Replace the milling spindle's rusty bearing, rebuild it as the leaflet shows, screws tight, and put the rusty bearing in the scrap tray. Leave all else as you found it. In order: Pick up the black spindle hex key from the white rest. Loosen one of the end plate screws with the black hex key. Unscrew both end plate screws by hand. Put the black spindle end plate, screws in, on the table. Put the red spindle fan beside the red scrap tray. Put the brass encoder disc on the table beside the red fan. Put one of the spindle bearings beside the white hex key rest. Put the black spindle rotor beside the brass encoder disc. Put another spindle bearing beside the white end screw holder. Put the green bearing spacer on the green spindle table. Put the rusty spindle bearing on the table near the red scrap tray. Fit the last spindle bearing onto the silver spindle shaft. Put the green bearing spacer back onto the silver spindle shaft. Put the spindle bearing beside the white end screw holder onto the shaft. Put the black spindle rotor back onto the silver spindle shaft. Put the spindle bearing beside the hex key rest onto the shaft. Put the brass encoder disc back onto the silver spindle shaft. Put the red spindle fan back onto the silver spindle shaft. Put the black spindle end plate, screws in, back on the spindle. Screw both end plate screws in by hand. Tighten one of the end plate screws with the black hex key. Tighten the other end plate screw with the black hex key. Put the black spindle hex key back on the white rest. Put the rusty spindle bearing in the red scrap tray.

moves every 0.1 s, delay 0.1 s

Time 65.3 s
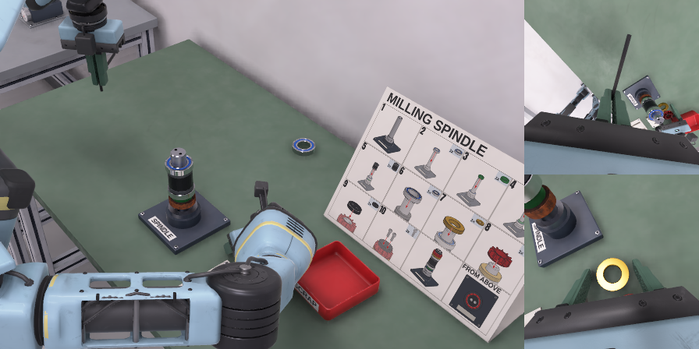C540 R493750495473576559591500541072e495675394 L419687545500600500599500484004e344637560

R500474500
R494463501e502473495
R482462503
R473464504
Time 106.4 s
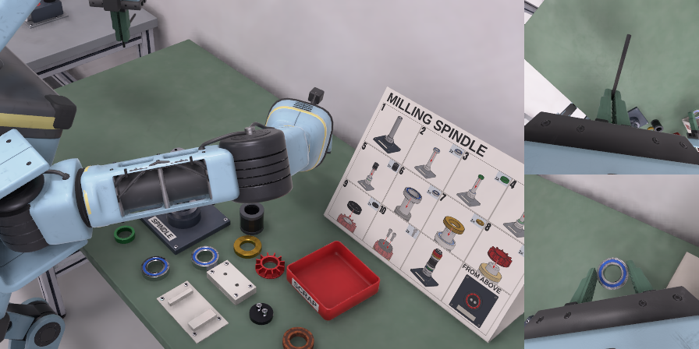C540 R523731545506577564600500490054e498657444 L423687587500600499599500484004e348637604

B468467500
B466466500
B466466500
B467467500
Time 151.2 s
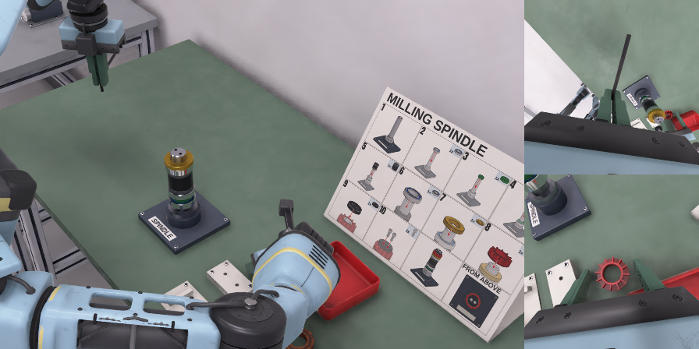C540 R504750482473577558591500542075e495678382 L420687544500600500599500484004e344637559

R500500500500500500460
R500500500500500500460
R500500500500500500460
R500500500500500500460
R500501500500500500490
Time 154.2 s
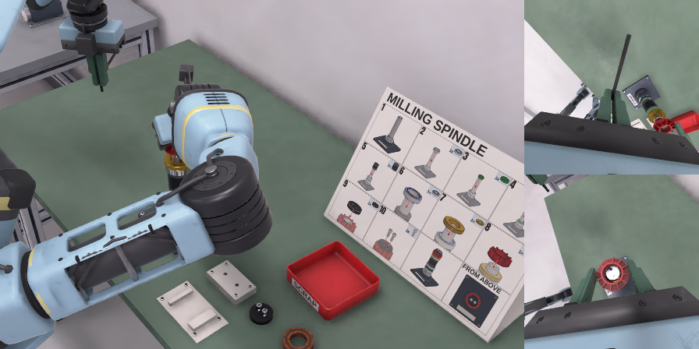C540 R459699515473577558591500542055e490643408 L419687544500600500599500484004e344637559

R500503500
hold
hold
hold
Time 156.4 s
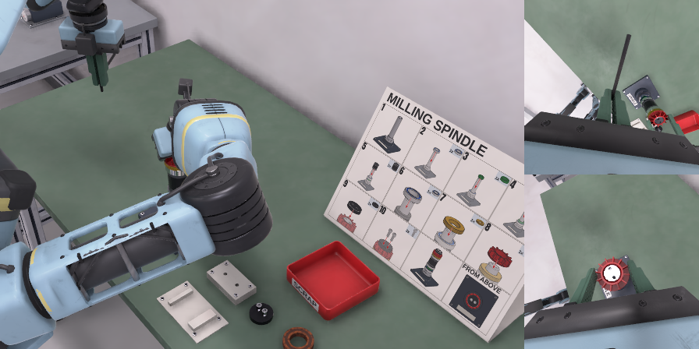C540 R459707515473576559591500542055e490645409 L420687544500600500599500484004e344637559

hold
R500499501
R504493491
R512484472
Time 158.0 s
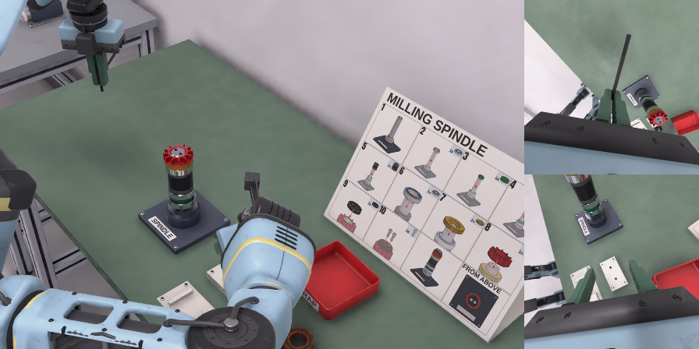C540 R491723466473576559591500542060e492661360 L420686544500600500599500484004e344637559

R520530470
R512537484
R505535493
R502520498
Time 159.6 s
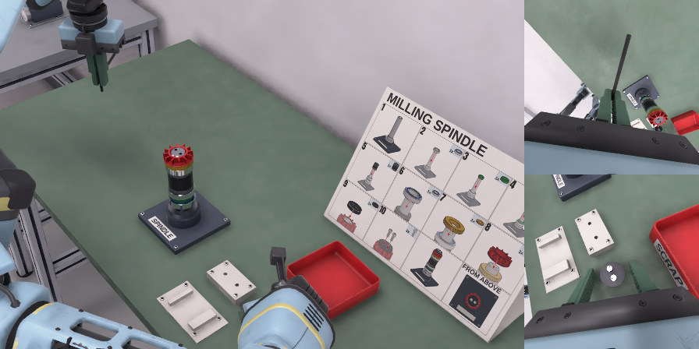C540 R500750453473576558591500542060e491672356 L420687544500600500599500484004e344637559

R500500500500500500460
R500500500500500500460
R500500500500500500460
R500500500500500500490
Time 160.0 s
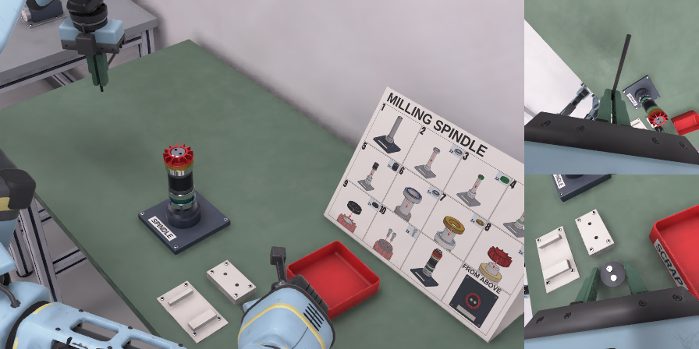C540 R500750453473576558591500542043e491672356 L420687544500600500599500484004e344637559

R500500500500500500490
R500500500500500500490
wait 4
R500478500
R499458501
R495452507
R489458515
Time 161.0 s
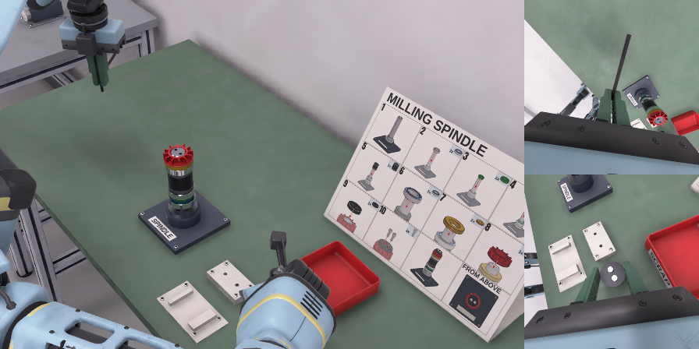C540 R500738454473577558591500542043e490669354 L420687544500600500599500484004e344637559

R484464524
R479470532e507483519
R477472536
R476472536
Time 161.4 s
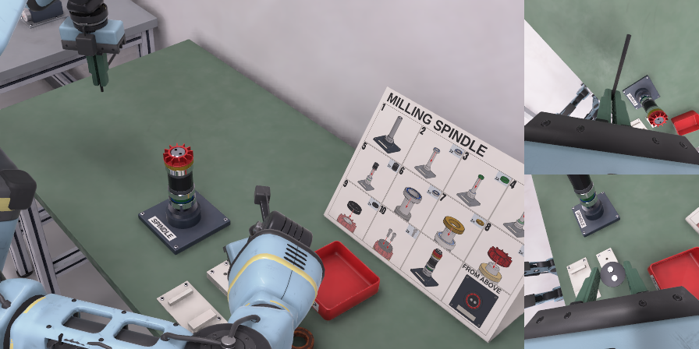C540 R492723465473577558591500542043e492663358 L420687544500600500599500484004e344637559

R476472536
R477473536
R476473536e503480534
R477473535e500476534
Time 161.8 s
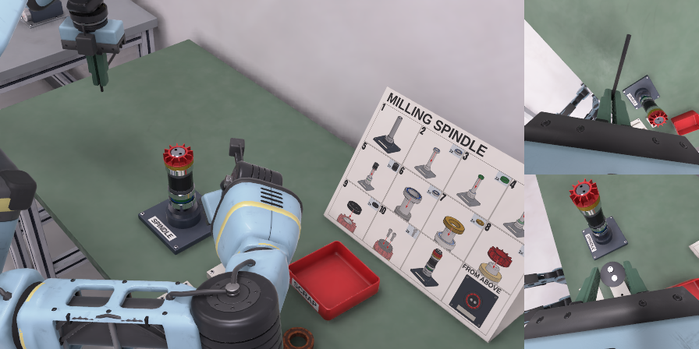C540 R482711481473577558591500542043e494656371 L420687544500600500599500484004e344637559

R477472536e499479534
R476474535e497482537
R476476537
R475486538
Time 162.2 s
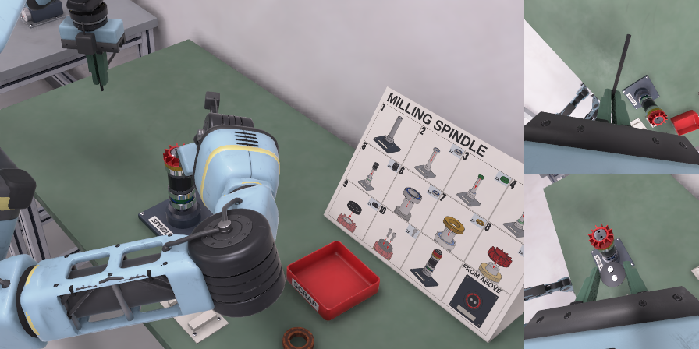C540 R471700497473576558591500542043e494646386 L420687544500600500599500484004e344637559

R474491541
R475498539500500499500
R483502526
R493503511
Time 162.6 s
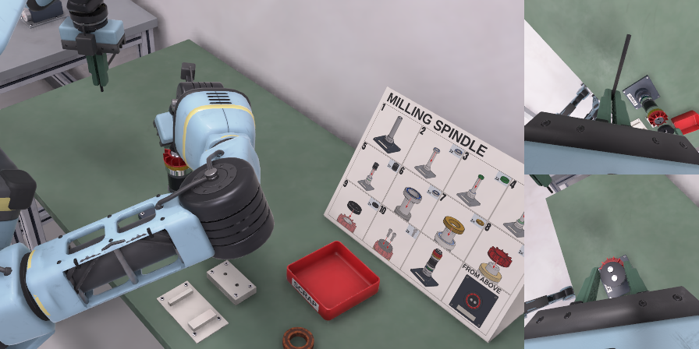C540 R460697513473577558591500542043e490642404 L420687544500600500599500484004e344637559

R499503501
R500503499
hold
hold
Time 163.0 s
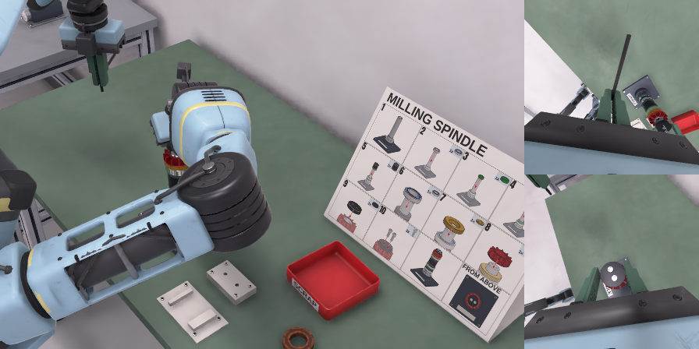C540 R459698514473577558591500542043e489642408 L420687544500600500599500484004e344637559

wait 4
R500500500
hold
hold
R500503500500501500500
R499506501
R499506501
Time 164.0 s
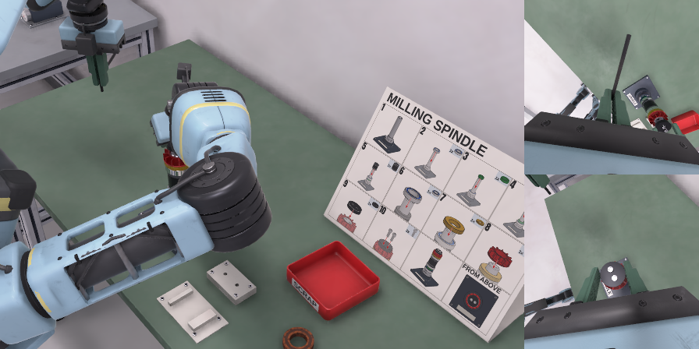C540 R459699515474577559591500541043e489642408 L420687544500600500599500484004e344637559

R500505500
R500505499
R500505499
R500504500e499498501
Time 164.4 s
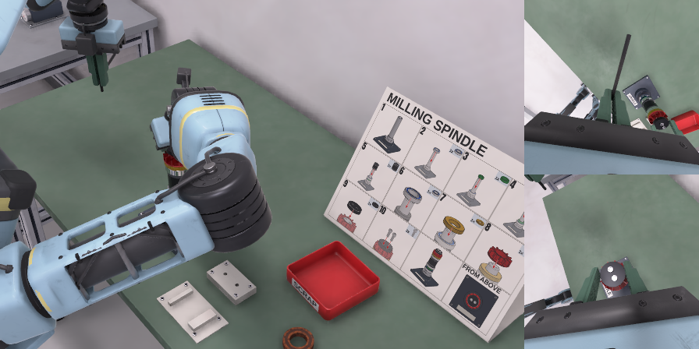C540 R459702515474577559591500541043e489643408 L420687544500600500599500484004e344637559

R500504500
R500503500
hold
hold
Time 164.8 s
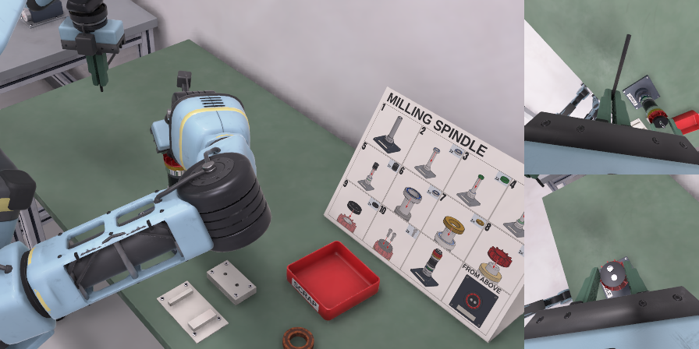C540 R459703515474576559591500541043e489643408 L420687544500600500599500484004e344637559

R500503500499500500517
hold
hold
hold
R500494500504500502500
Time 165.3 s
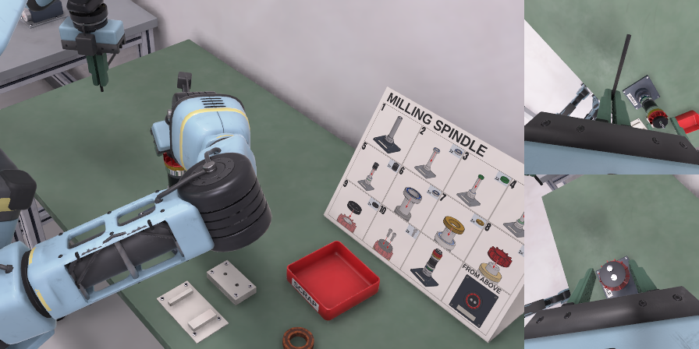C540 R459703515473577559591500541060e489643409 L420687544500600500599500484004e344637559

R500483499510498506500
R500482499515497508477
R500490500517496509500
R499497501517496509500
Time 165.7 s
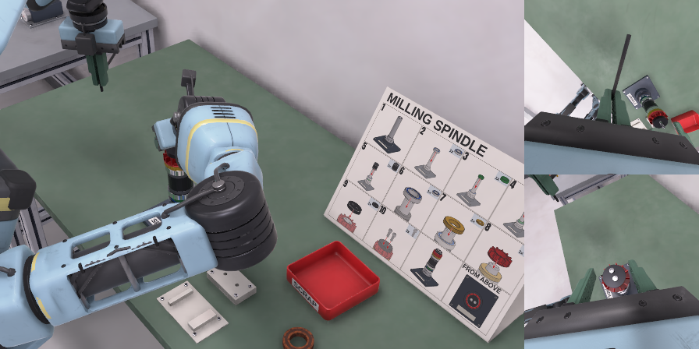C540 R459698515467566567590501543053e492648403 L420687544500600500599500484004e344637559

R499499502517497509500
R499499501517497509500
R499499500517496510500
R500498500517496510500
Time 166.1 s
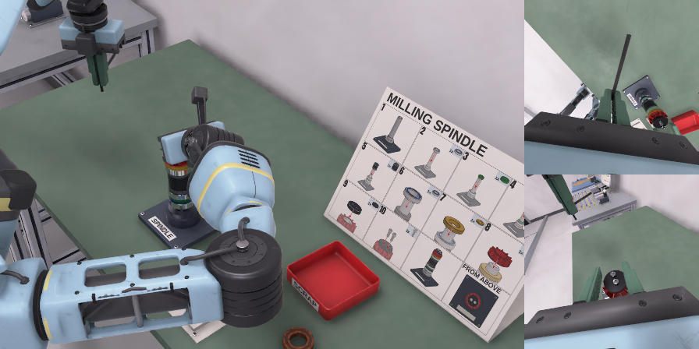C540 R459697515456543579588501548037e496667395 L420687544500600500599500484004e344637559

R500498501517496509500
R500498500517496509500
R499498500517496509500
R500499500514497508500
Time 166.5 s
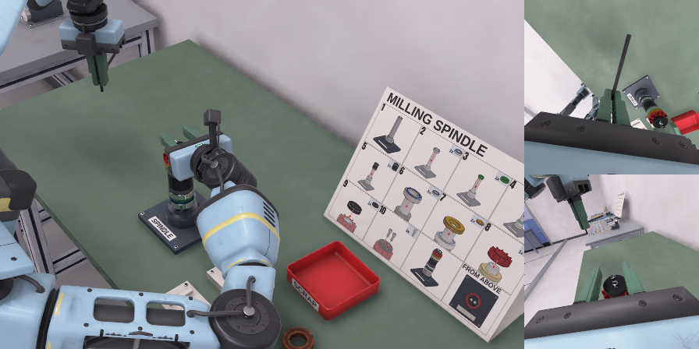C540 R459696515447515583584501553037e492691392 L420687544500600500599500484004e344637559

R500500500508499505500
R500500500503500502500
hold
hold
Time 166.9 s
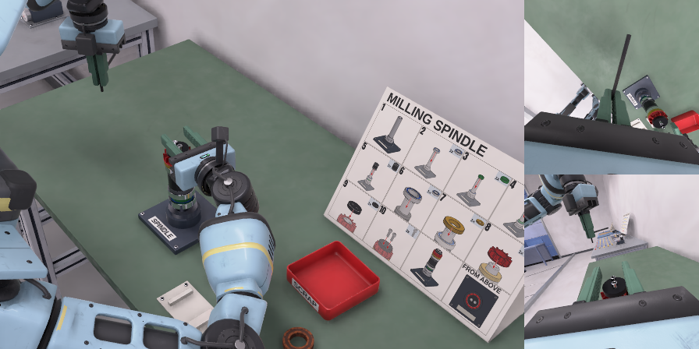C540 R459696515445500583583500555037e487703392 L420687544500600500599500484004e344637559

hold
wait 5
R499507501
R498513502500500500478
R498510502
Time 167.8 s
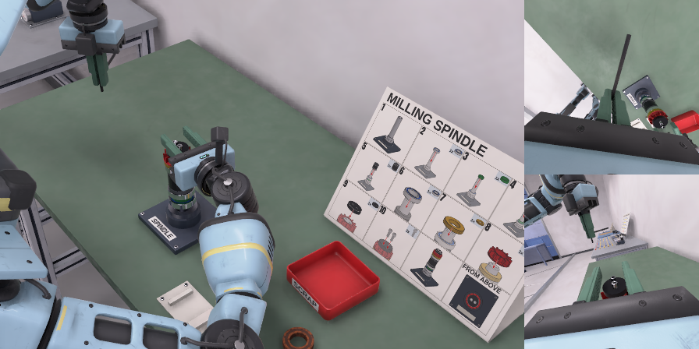C540 R459697515445500583583500555037e487704392 L420687544500600500599500484004e344637559

hold
hold
R501500500
R503500502
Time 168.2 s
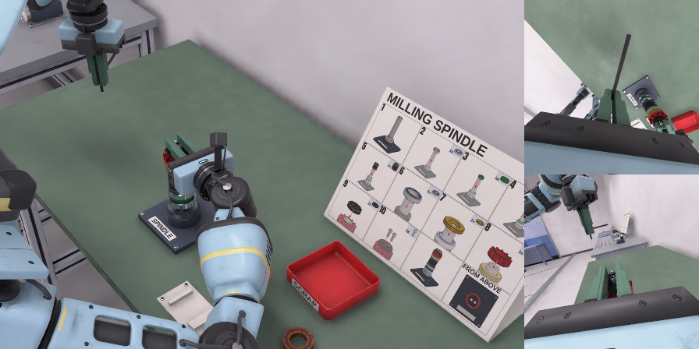C540 R458700515445500583583500555015e486706393 L420687544500600500599500484004e344637559

R503500506
R493500519
R484500530
R483500522
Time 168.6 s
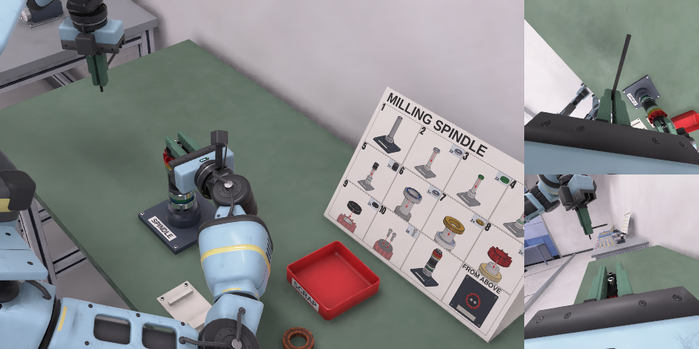C540 R458700518444500583583500556016e486706396 L420686544500600500599500484004e344637559

R489500503
R503500481e504497481
R516500469e505498470
R516500478e503500480
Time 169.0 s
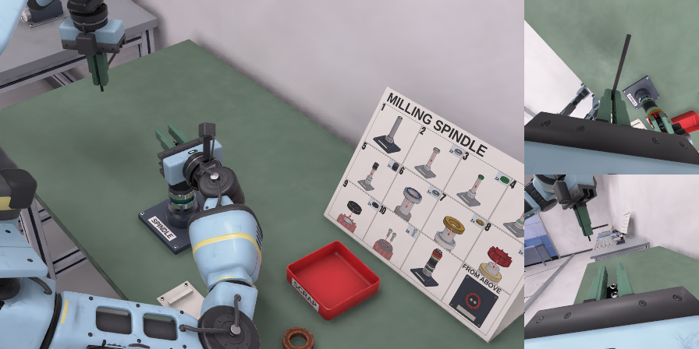C540 R454700521445500583583500555016e486705398 L420687545500600500599500484004e344637559

R510500498
R497499519
R484499530
R483500522
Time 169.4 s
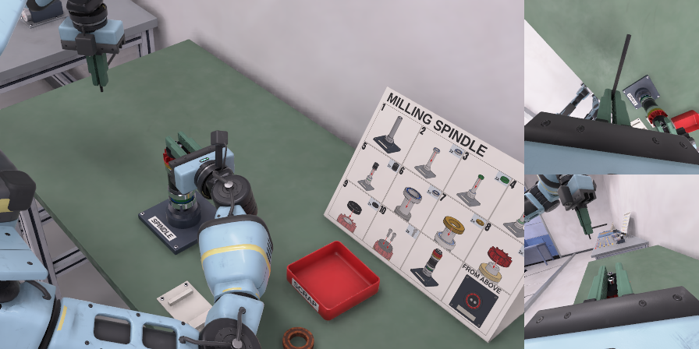C540 R457700518444500583583500556016e486705396 L420686544500600500599500484004e344637559

R489500502
R503500481
R516500469
R517500478
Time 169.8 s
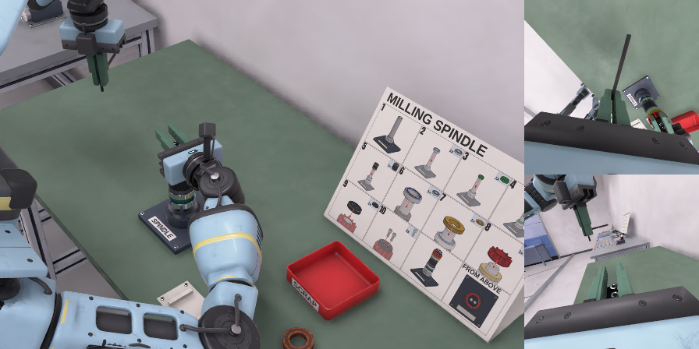C540 R454700521445500583583500555016e486705398 L420687545500600500599500484004e344637559

R511499497
R496500519
R484501531
R483501522
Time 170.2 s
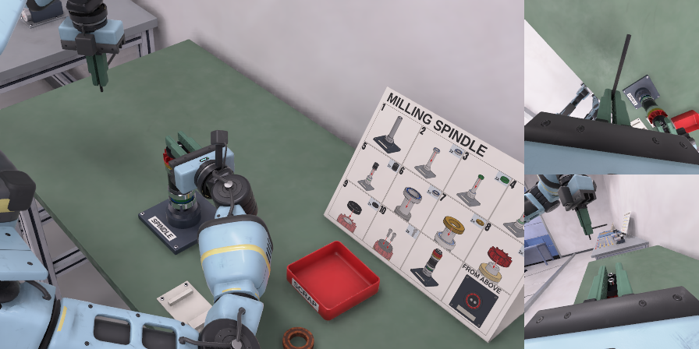C540 R458700518444500583583500556016e486706396 L420686544500600500599500484004e344637559

R489500502
R503500481e504497481
R516500469e505498471
R517500477e503499479
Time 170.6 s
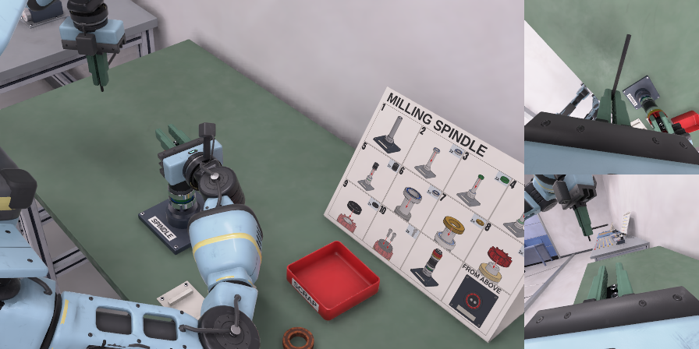C540 R454700521445500583583500555016e486705398 L420687545500600500599500484004e344637559

R511500496
R497499519
R484500531
R482500522
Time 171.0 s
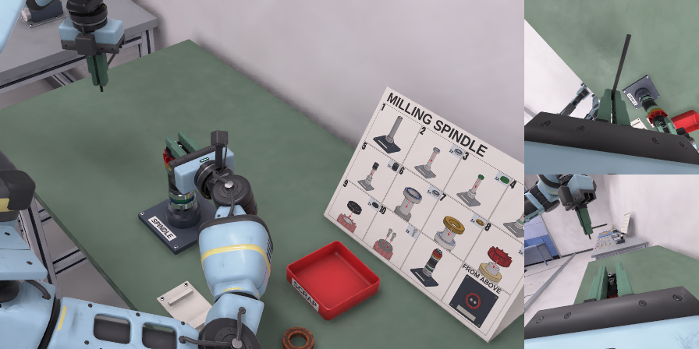C540 R458700518444500583583500556016e486705396 L420686544500600500599500484004e344637559

R489500503
R504500481
R516500469
R517500478
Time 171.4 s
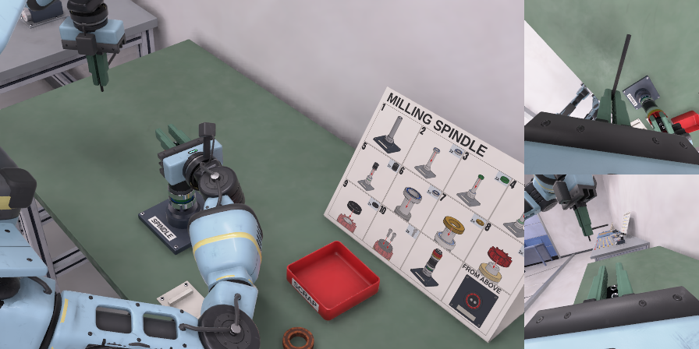C540 R454700521445500583583500555016e486705398 L420687545500600500599500484004e344637559

R511499496
R497500519
R484500531
R483500522
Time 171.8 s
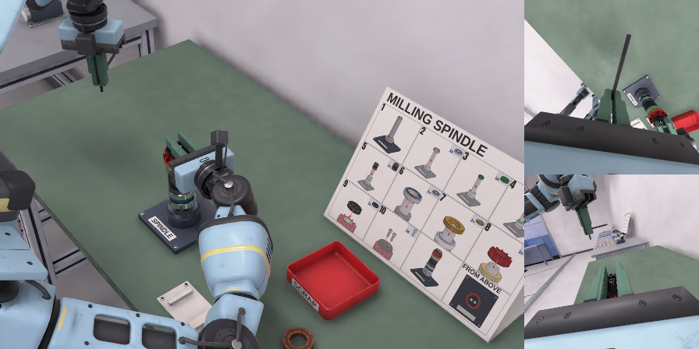C540 R457700518444500583583500556016e486706396 L420686544500600500599500484004e344637559

R489500503
R503501481
R515500469
R516500477e504498479
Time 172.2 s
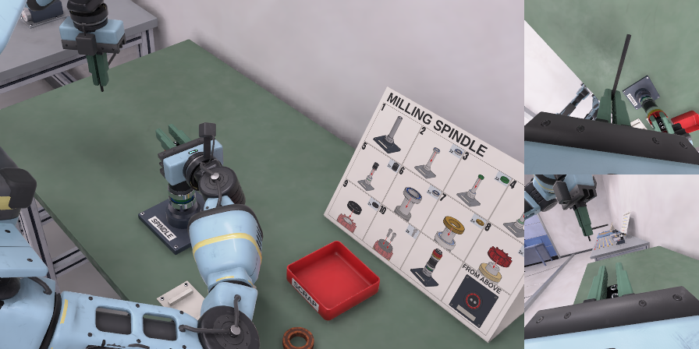C540 R454700521445500583583500555016e485706398 L420687545500600500599500484004e344637559

R510499494
R500500510
R492500518
R489500521
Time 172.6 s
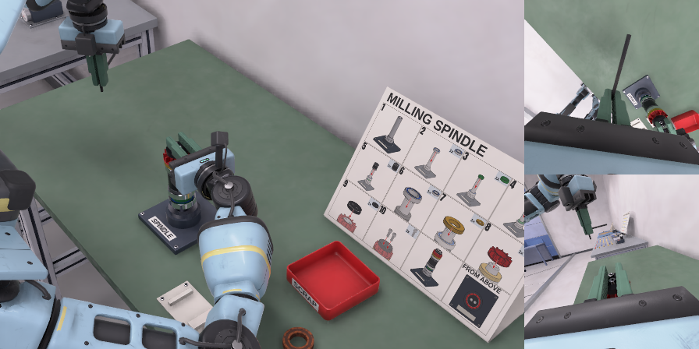C540 R458700517444500583583500556015e486705394 L420687544500600500599500484004e344637559

R489500519
R490500512
R493500501
R500500489
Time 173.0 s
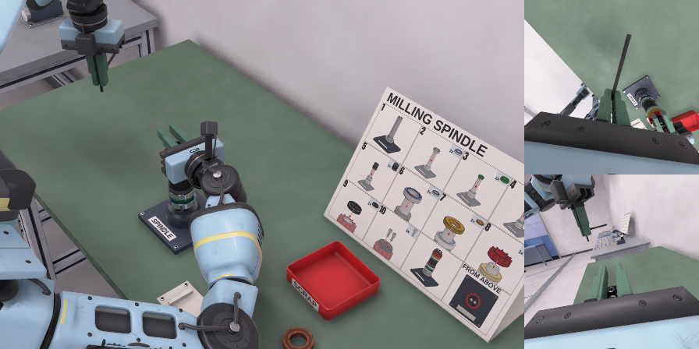C540 R453700524445500583583500555015e485705401 L419687544500600500599500484004e344637559

R508500482
R511500478
R511500479
R510500488
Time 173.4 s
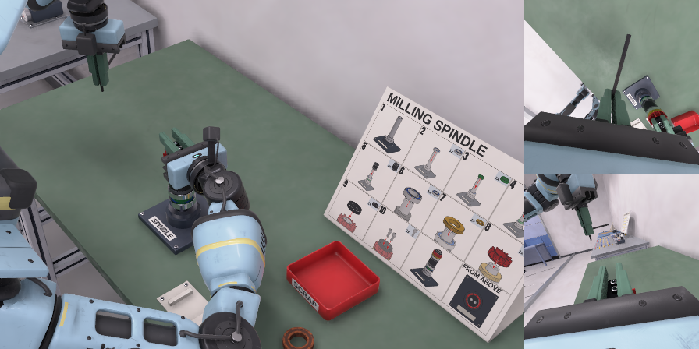C540 R456700518445500583583500555016e486706395 L420687545500600500599500484004e344637559

R507500498
R500500510
R491500517
R489500521
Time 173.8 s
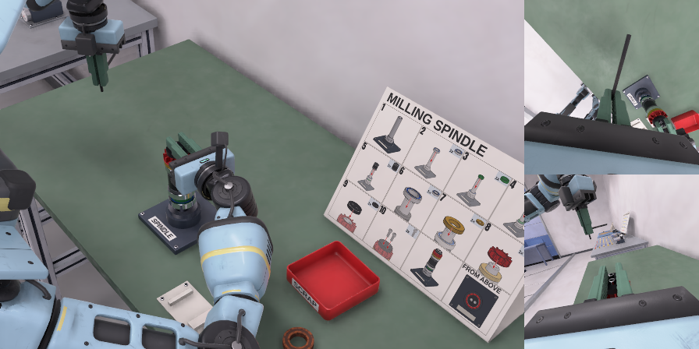C540 R458700517444500583583500556015e486706394 L420687544500600500599500484004e344637559

R488500520
R490500511
R493500500
R500500489
